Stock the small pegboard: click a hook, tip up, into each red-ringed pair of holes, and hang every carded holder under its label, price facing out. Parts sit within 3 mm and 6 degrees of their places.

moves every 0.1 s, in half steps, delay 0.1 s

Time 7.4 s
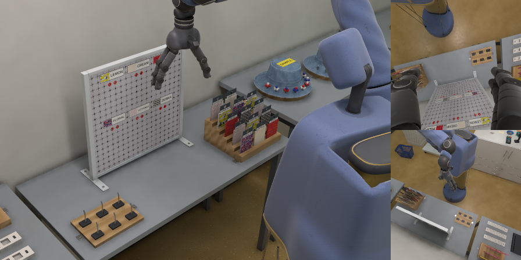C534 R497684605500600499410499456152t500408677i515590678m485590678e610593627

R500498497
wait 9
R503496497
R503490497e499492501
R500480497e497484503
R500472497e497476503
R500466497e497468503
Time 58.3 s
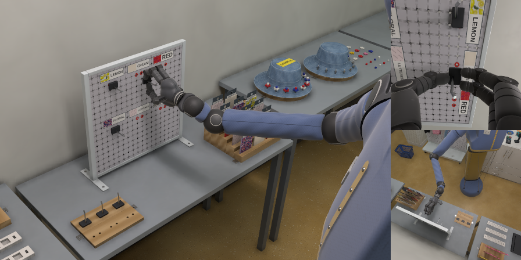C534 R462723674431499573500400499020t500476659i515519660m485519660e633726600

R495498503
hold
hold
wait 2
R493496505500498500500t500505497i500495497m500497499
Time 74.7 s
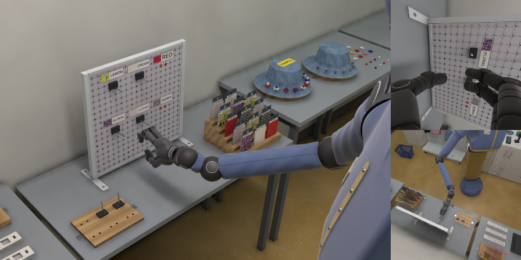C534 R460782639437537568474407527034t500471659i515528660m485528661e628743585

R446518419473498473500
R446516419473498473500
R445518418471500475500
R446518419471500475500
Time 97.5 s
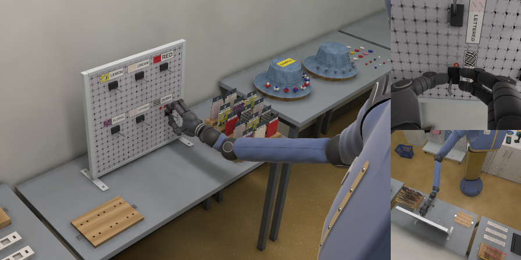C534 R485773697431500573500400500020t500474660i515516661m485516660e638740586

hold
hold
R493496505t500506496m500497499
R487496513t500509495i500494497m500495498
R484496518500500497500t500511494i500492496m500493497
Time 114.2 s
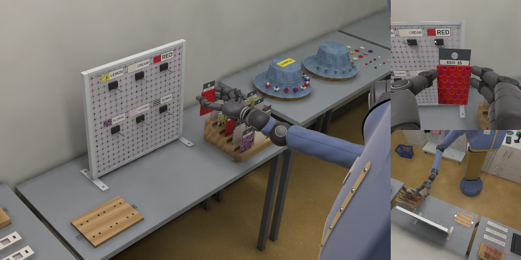C534 R521741681432503574574506567072t500448677i515542678m485543678e675744569

R409472515506498499500e413510536
R424474512504500498500e425506530
R440480508504500498500e439502523
R459484503e459500516
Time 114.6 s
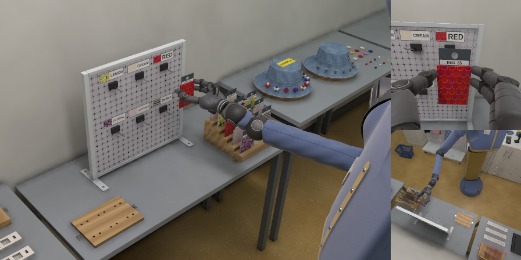C534 R503737685432501574574503568072t500448677i515542678m485543678e662746574

R479490501e474500510
R491492498e488500506
Re495498503
hold
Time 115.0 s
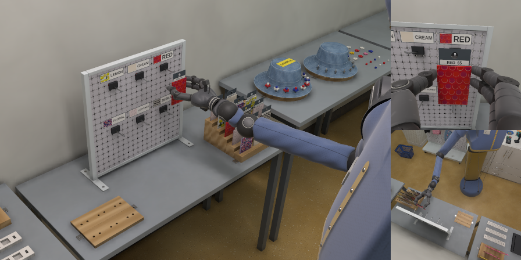C534 R497735686432500573573502568072t500448677i515542678m485543678e655746576

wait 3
R502496497
hold
R502496497
R502496497
hold
hold
R495494506
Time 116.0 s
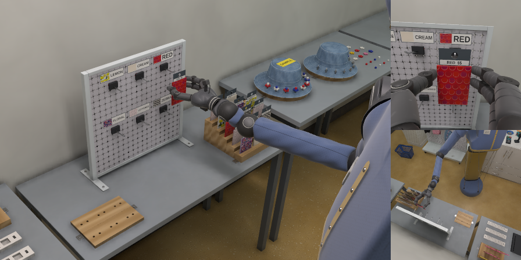C534 R497735686432500573573502568072t500448677i515542678m485543678e656746576

R488494516
R480496522501500498500
R475496526
R476500527e467492520
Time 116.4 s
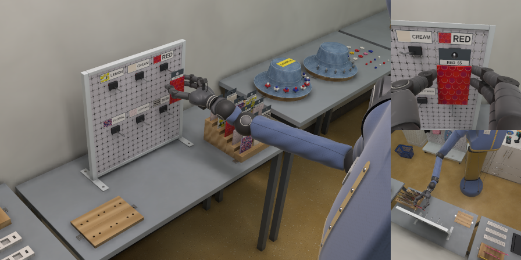C534 R493735690432500573573502568072t500448677i515542678m485543678e650745578

R477504523e468492518
R477504523
R478502521
R483500515
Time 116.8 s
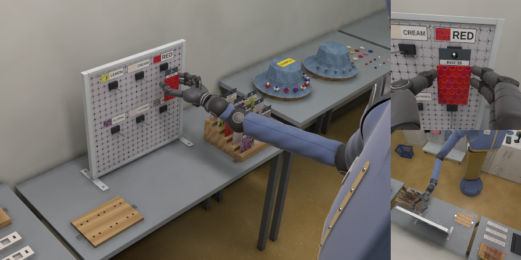C534 R488736696432500573573502568072t500448677i515542678m485543678e645745580

R490498510
R496496505
R500496500t500503500i500498500m500498500
Rt500501500i500499500m500499500
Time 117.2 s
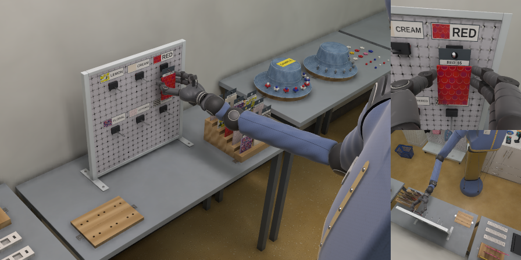C534 R485737699432500573573502568073t500448677i515542678m485543678e641744581

Rt500499500i500501500m500501500
Rt500498500i500502500m500502500
Rt500497500i500504500m500504500
R501496496502500501500t500496500i500505500m500505500
Rt500495500i500511500m500510500
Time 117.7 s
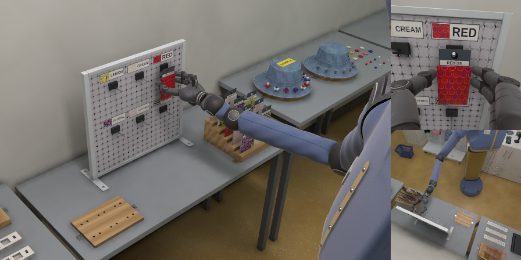C534 R485737699432500573573502568078t500445677i515545678m485546678e641744581

Rt500498500i500509500
R501494498t500501500
hold
hold
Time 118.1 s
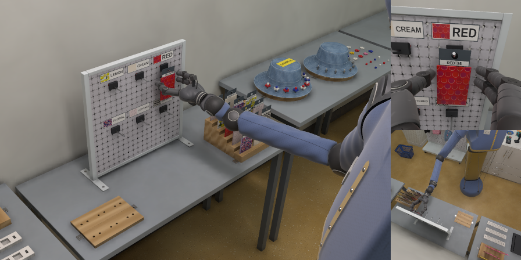C534 R485737699432500573573502568089t500443677i515554678m485554678e640745581

hold
R510496487
R521494476
R537492460e546500490
R549492447
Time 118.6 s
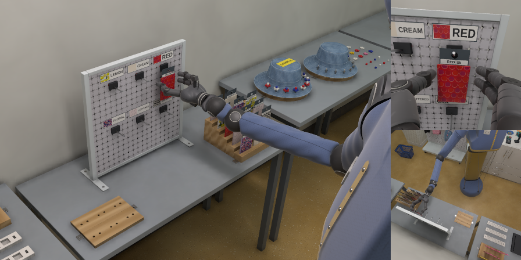C534 R487737697432500573573502568088t500444677i515554678m485554678e643745580

R562498444
R569504448499500502500m500499500e574502471
R579516455t500503500i500498500m500497500
R588526463496500502500t500502500m500498500
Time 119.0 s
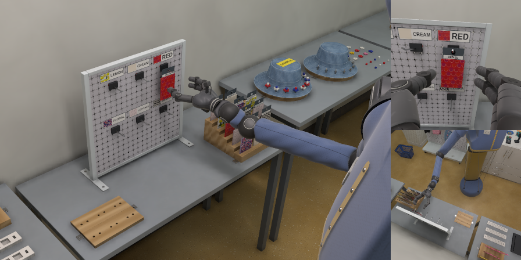C534 R502738685432500573573502568088t500444677i515554678m485554678e664745573

R593534466496500502500t500503500m500498500e585496460
R593534469496500502500t500501500m500501500e582490461
R593534469496500502500m500501500e580490457
R596534469496502502500m500501500e578488452
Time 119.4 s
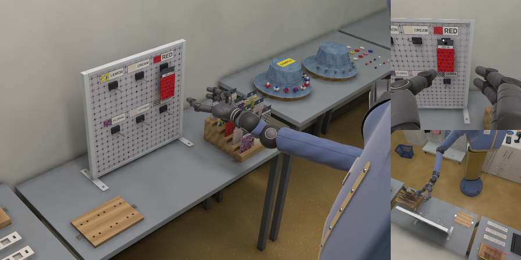C534 R523746678432502573573506568084t500446677i515553678m485553678e683744563

R595534470498502503500t500499500e574488452
R593532469498500503500e571486452
R594536472496500502500e570484451
R593538479496502502500e563482453
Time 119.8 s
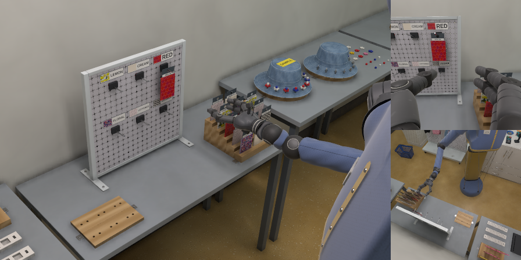C534 R544754671432504573573509568085t500446677i515553678m485553678e700740552

R591544488496502502500e554482458
R587550500e545482466
R576558520499500502500e525488481
R565562541e505496497
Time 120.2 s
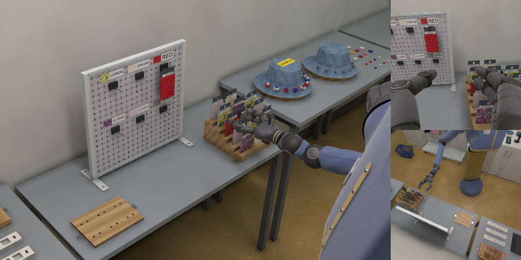C534 R563765670432505573573511567085t500445677i515553678m485553678e710736545

R557564550e494502508
R556566552e488504511
R556566552e483506515
R556566552e481508518
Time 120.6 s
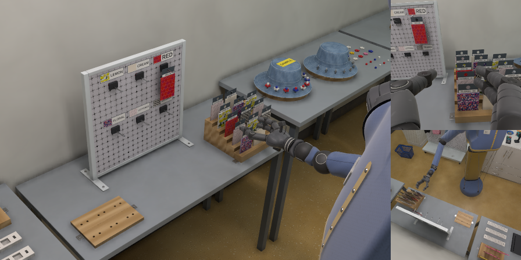C534 R577780682432505573573512567085t500445677i515553678m485553678e709737546

R557566550e477510520
R557564550e471510520
R553560549e467510522
R551558545e466512524
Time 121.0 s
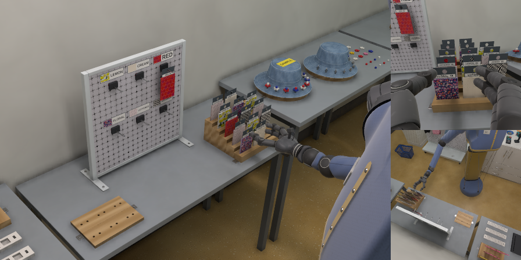C534 R589795694432504573573512567085t500445677i515553678m485553678e704738550

R540544537e470512522
R532534528e474510520
R521520519
R513510510
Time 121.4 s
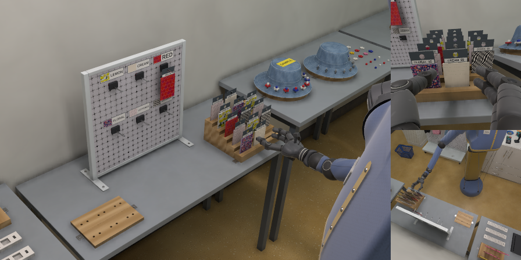C534 R598805702432505573573512567085t500445677i515553678m485553678e699740553

R508504503
hold
hold
R498496499
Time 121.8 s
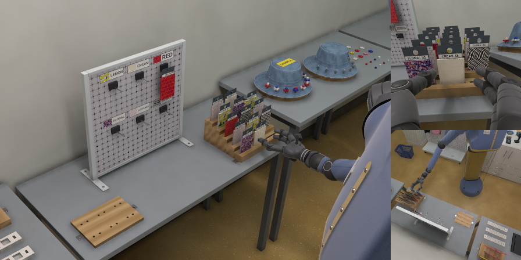C534 R599807703432505573573512567085t500445677i515553678m485553678e699740554

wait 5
R498498499
hold
R498496499
hold
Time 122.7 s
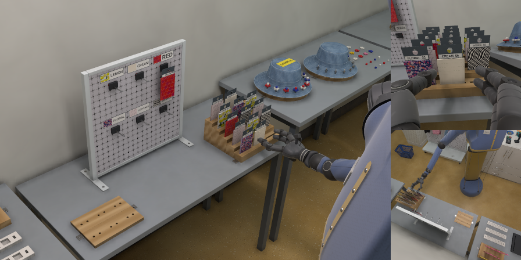C534 R598807703432505573573512567085t500445677i515553678m485553678e698740554

R500496497
R498496499
R493496502
R485496509
R479498517
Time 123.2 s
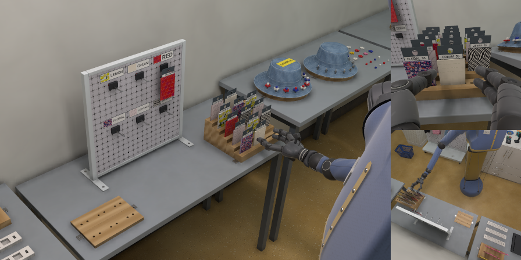C534 R597807704432505573573512567085t500445677i515553678m485553678e697741555

R475498521
R479496517
R488494511
R495490506
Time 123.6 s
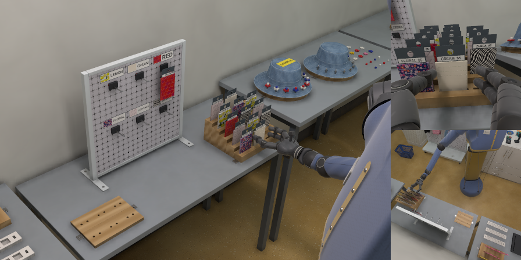C534 R593807708432505573573512567085t500445677i515553678m485553678e692742558

R496486505
R498484503
R496486505t500501500
R493488505
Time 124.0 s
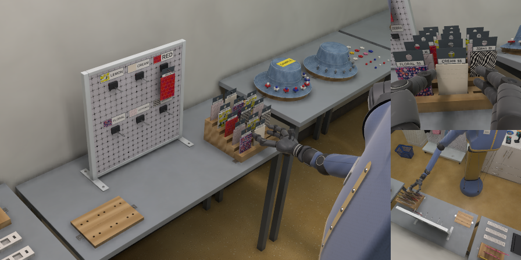C534 R592804710432505573573512567086t500445677i515553678m485553678e693741559

R493492505
R495494503
hold
hold
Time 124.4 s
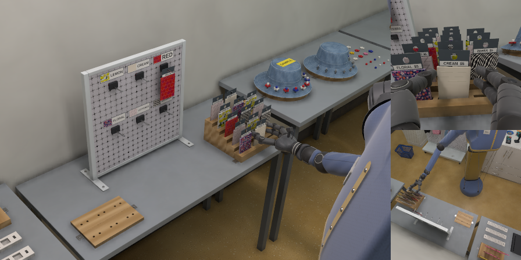C534 R591804711432505573573512567085t500446677i515553678m485553678e692741560

hold
Rt500505500i500495500m500495500
hold
Rt500505500i500495500m500495500
Rt500499500i500495500m500495500
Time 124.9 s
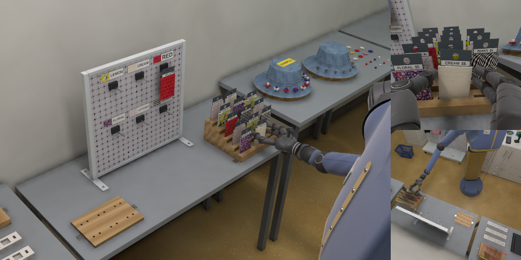C534 R591804711432505573573512567077t500450677i515549678m485549678e692741560

Ri500495500m500495500
Ri500495500m500495500
Ri500495500m500495500
Ri500495500m500495500
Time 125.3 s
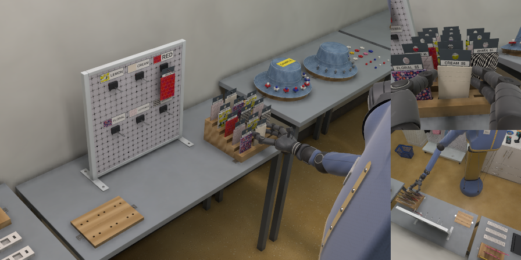C534 R591804711432505573573512567075t500448677i515544678m485545678e692741560

Rt500502500i500499500m500499500
Rt500505500i500498500m500498500
hold
Rt500505499i500497499
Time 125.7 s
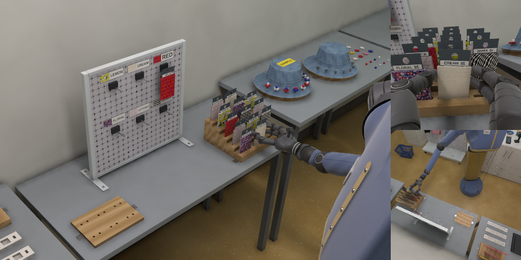C534 R591804711432505573573512567073t500448677i515543679m485544678e692741560

Rm500497499
hold
Rt500504500
R500490497
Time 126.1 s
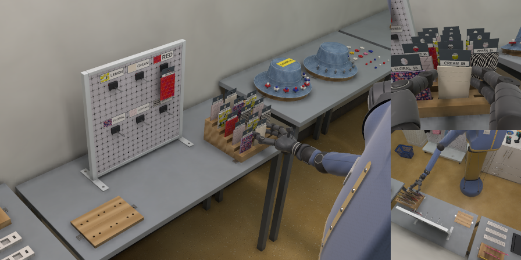C534 R591804711432505573573512567073t500449676i515543678m485544678e692741560

R500478497
R500458497e515482510
R500434497e530470511
R500418500
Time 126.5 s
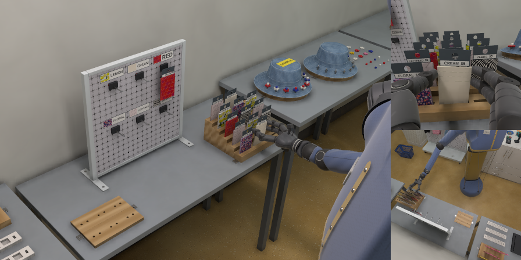C534 R591796711432505574574512567073t500449677i515543678m485544678e697737560

R493414505
R484420510
R473436512e501480524
R461450495e496488518
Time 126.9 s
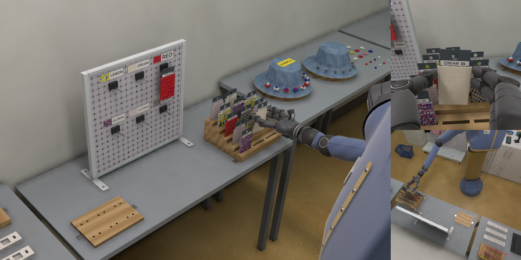C534 R588781712432505573573512567073t500449677i515543678m485544678e702732562

R445458464e498502499
R435462441e500512487
R431460433e497514485
R428460430e494516485
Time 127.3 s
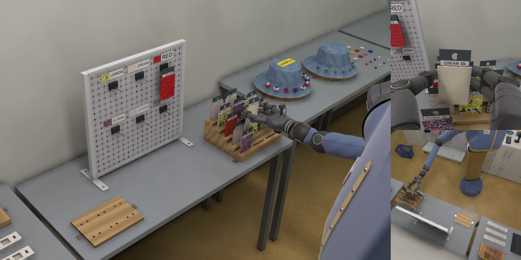C534 R574771702433505574574512567073t500449677i515543678m485544678e703732561

R428462430e490518487
R426464429e489518489
R428464430e485518490
R427462432e479520494
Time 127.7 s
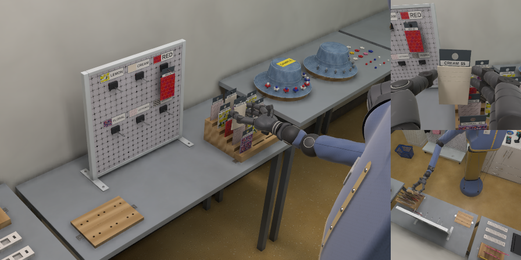C534 R560764689433505574574512566073t500449677i515543678m485544678e702735558

R423462436e471524498
R417462447503498500500e461526505
R408464458e448526515
R404464470503498500500e439526523
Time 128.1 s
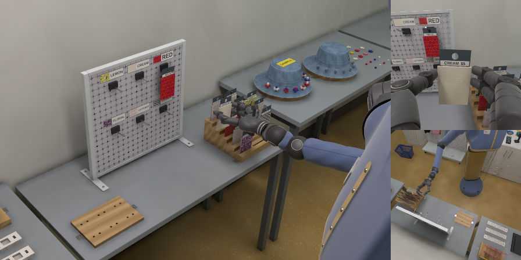C534 R539756675432505574574511567073t500449677i515543678m485544678e693742557

R403464477506498499500e432526525
R405464478e427526524
R402464479504500498500e422524525
R402464479504500498500e417522524
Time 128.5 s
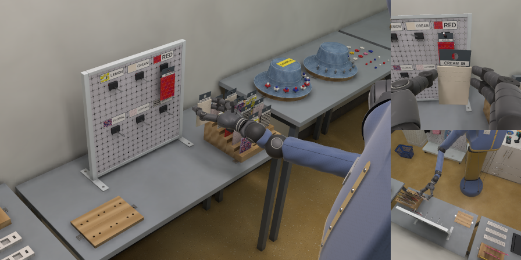C534 R517749671432503574574508567073t500449677i515543678m485544678e677748562

R404462480504498498500e417522521
R404464480504498498500e414520519
R404466480504500501500e411518519
R405464481504500501500e411514516
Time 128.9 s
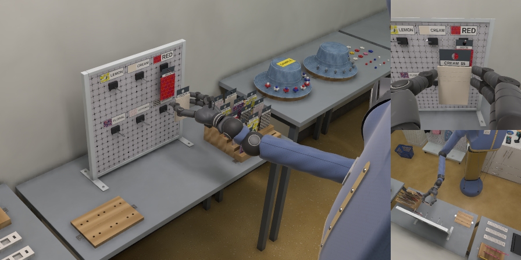C534 R495742667432501574574505568073t500449677i515543678m485544678e657753566

R411466480504498498500e414512511
R424470483e426508510
R438474484503500500500e437506509
R456480488e454502507
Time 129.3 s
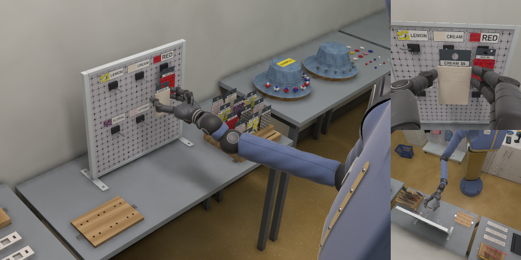C534 R478736664432500574573503568073t500449677i515543678m485544678e641756567

R473488492
R487492494
hold
hold
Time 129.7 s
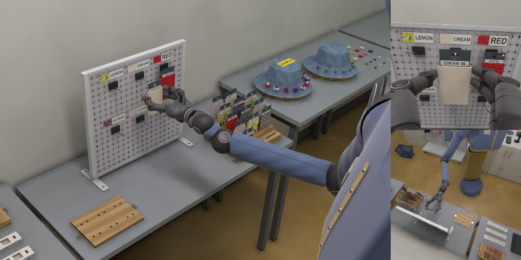C534 R474735664432500574574503568073t500449677i515543678m485544678e637756567

hold
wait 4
R504494495
hold
hold
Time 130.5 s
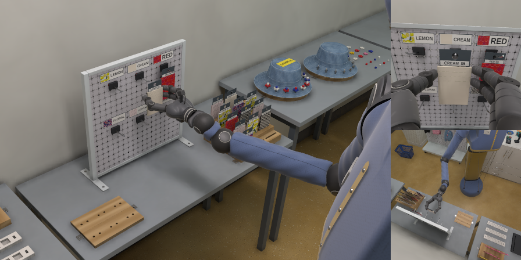C534 R474735663432500573573503568073t500449677i515543678m485544678e637756567

hold
R495494506501500498500
R486494517
R479494524
R476498527
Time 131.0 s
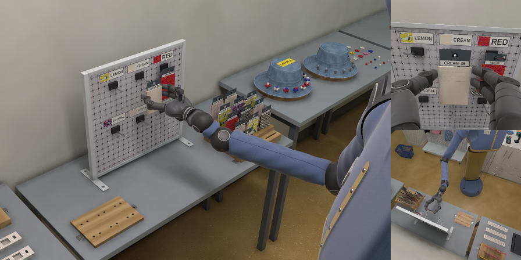C534 R472734666432500573573502568073t500449677i515543678m485544678e633755569

R477500525e469490516
R477504523e472490516
R477504523
R478502521
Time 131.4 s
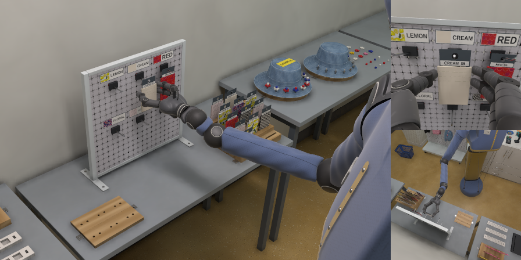C534 R467735672432500574574502568073t500449677i515543678m485544678e629754571

R482502516
R489498511
hold
Rt500503500i500498500
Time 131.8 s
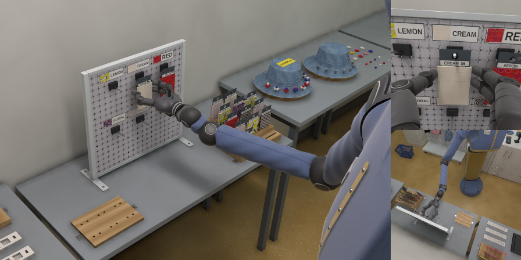C534 R462737677432500573573502568073t500449677i515543678m485544678e623753572

Rt500501500i500499500m500499500
Rt500499500i500501500m500501500
R500496497t500498500i500502500m500502500
Rt500497500i500504500m500504500
Rt500495500i500505500m500505500
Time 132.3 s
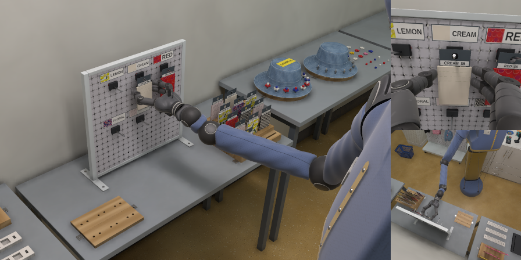C534 R462737677432500573573502568075t500447677i515544678m485545678e623753572

Rt500495500i500510500m500509500
Rt500498500i500508500
hold
Rt500501500
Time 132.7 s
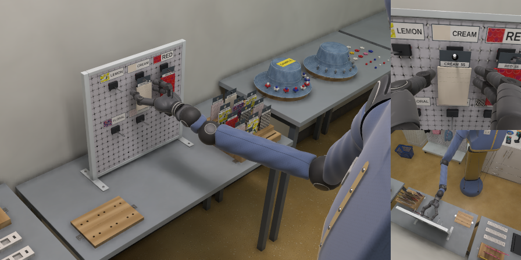C534 R462737677432500573573502568088t500443677i515553678m485553678e623753572

hold
hold
R510496487
R521494476
R538492459e543506491
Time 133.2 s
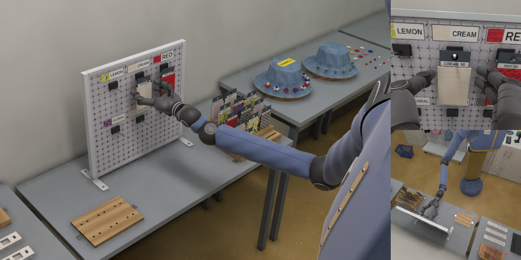C534 R464737675432500573573502568089t500443677i515554678m485554678e626754571

R553494445e560508486
R567502448e570508479
R575512460m500499500e576506478
R587528477499500502500t500504500i500497500m500497500e583502479
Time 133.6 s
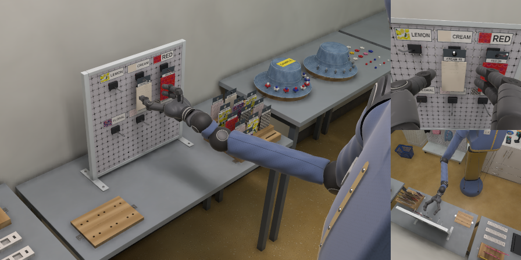C534 R476737665432500573573502568089t500443677i515554678m485554678e641755567

R594542490498500503500t500502500i500499500m500498500e589498478
R595544499t500503500i500497500m500497500e587492480
R597548500500502503500t500501500i500499500m500500501e584490477
R597548500499502504500i500499500e583488476
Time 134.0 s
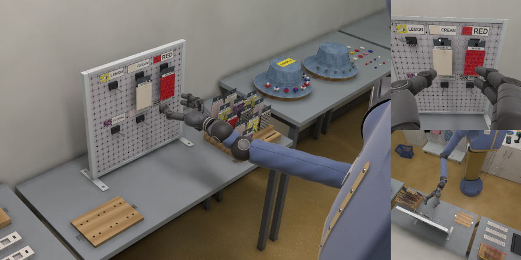C534 R496746664432500573573504568084t500446677i515553678m485552678e661754562

R597546500498500503500i500501500m500501500
R597546500
R596546502499500502500
R596548502498502503500e568482472
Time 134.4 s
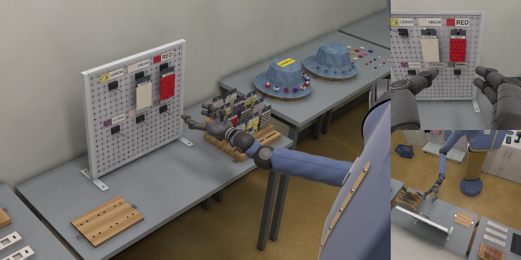C534 R518758664432501573573506568084t500446677i515553678m485553678e679750556

R596548502498502503500e565480473
R596546502499500504500e562482470
R597548500e558482469
R594548503499502502500e551482471
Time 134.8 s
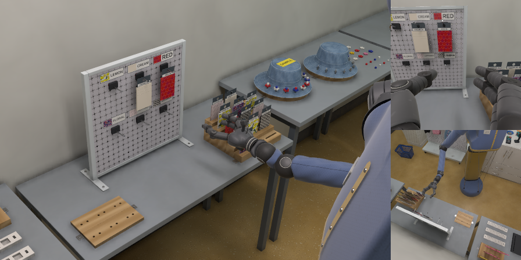C534 R539769665432500573573509568084t500446677i515553678m485553678e694746549

R592550506e544484474
R588552514499500502500e536486480
R585558521498500503500e525490484
R574562536e507496495
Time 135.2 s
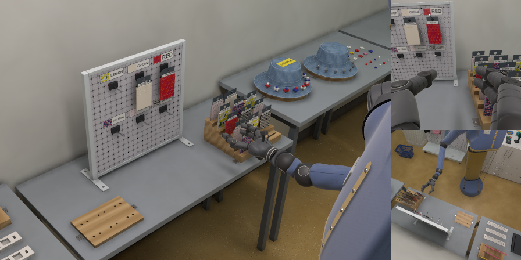C534 R559781668432500573573511568084t500446677i515553678m485553678e703742544

R564566545e492502507
R557564550e483508512
R552560547e479510514
R541548538t500499500e479508514
